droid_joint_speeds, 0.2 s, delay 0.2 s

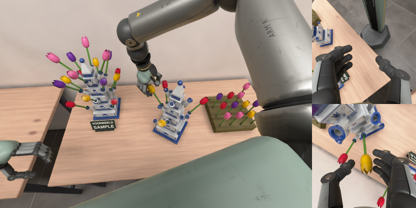R joints 113 14 -127 93 -70 16 56, 555 -151 317, 2 -22 -98, -31 92 -21, 44, tips 0 -31 145, 23 29 147, 0 30 147, -23 29 147. L joints 98 78 -111 108 -79 37 53, 345 337 308, -34 -54 -77, -49 80 -34, 55, tips 0 37 145, 23 -36 147, 0 -36 147, -23 -36 147. Torso joints 854. Base. Head -19 55. Camera 123 -21 829, 53 -19 -82, -32 -95 0

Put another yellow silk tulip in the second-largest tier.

[0.08, -0.06, 0.05, -0.11, -0.08, 0.13, -0.07, 0.65, 0.000, 0.000, 0.000, 0.000, 0.000, 0.000, 0.000, 0.000, 0.000, 0.000, 0.000, 0.000, 0.00, 0.00, 0.00, 0.00, 0.00, 0.00, -0.01, 0.56, 0.000, 0.000, 0.000, 0.000, 0.000, 0.000, 0.000, 0.000, 0.000, 0.000, 0.000, 0.000, 0.000, 0.000, 0.000, 0.00, 0.00, 0.00]
